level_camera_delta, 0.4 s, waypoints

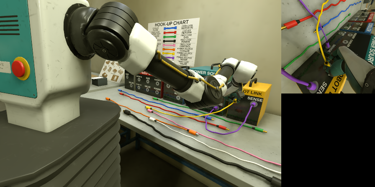R 512 258 807, 69 66 31, -64 34 69, 2, tips 17 37 124, 17 62 126, 7 45 63, -10 43 55, -22 42 51. Base. Camera 377, 1 28 96, 100 -3 0

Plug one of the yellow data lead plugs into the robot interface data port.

R498502498501501498505t500495500i500505500m500500500r500500500l501500500 B501499501
